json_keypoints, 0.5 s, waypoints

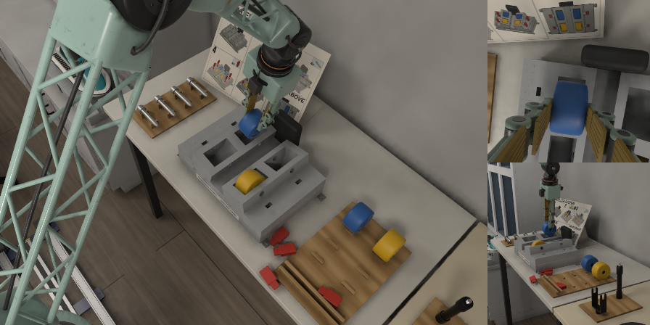R 791 206 195, 0 21 -98, 0 -98 -21, 50. Camera 230 -343 1092, 39 41 -82, 75 -66 2
{"arm": {"points": [790.0, 181.2, 312.4, 790.5, 239.9, 202.1, 790.7, 171.9, 187.8]}}

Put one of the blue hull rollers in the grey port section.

{"arm": {"points": [790.9, 188.4, 268.6, 790.9, 242.7, 157.6, 791.0, 185.2, 145.1]}}
